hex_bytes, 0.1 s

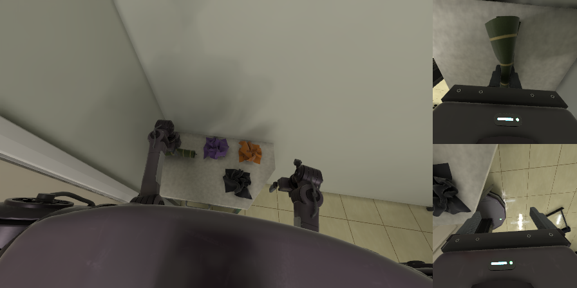R 319 693 176, 0 100 0, 99 0 -15, 110. L -228 723 408, 4 100 -7, 16 6 99, 16. Base. Head 9 57. Camera 1598, 0 84 54, 100 0 0

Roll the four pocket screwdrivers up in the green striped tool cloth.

80080080080080080000080584481A8147FD800EC6800800800800800
